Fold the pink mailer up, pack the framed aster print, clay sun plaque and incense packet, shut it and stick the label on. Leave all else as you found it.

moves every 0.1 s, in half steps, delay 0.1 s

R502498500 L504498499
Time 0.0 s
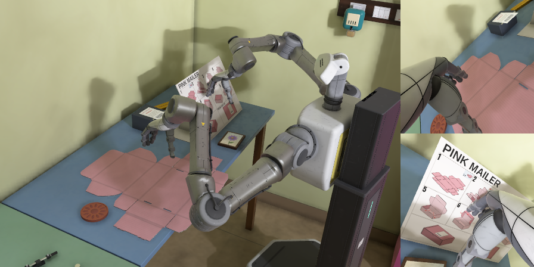C531 R523715695500600500424500565104t509490633i525612635m507613635r489613631e603669742 L469716590500600500576500435104t509510633i525388635m507387635r489387631e512719508

R502496500 L502496500
R504492501e498496500 L502490502e498492500
R504484501e498488500 L504482501e498484500
R504476499e498480500 L504476499e500478500
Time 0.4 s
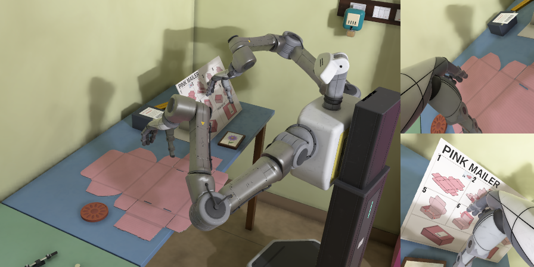C531 R523715695500600500424500565104t509490633i525612635m507613635r489613631e603668742 L468715590500600500576500435104t509510633i525388635m507387635r489387631e512719508

R504470499e498472498 L504470499e500472500
R502464500e498466498 L502462500e498464500
R502458502e498464498 L502456502e498458500
R502452502e498460498 L504450501e497454503
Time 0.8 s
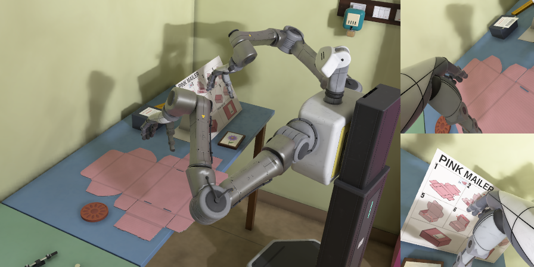C531 R523707695500600500424500565104t509490633i525612635m507613635r489613631e603662742 L469708589500600500576500435104t509510633i525388635m507387635r489387631e512713508

R504450499e498458498 L504450499e498454500
R504454499e498458498 L504454499e498456500
R502458500e498462498 L502458500e500458500
R502460502e498464500 L502458500e498460500
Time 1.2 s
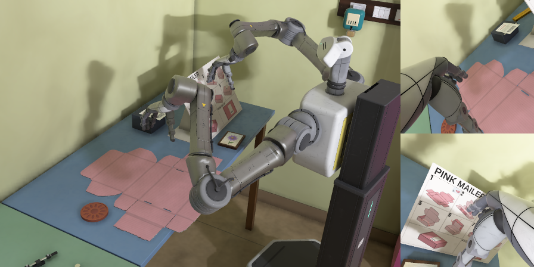C531 R523697695500600500424500565104t509490633i525612635m507613635r489613631e603652742 L469698590500600500576500435104t509510633i525388635m507387635r489387631e512703508

R502458502e498462500 L504458501e498460502
R504458499e498460500 L504458501e500460500
R504456499e498460498 L504456499e500458500
R504458499e498462498 L504458499e498460500
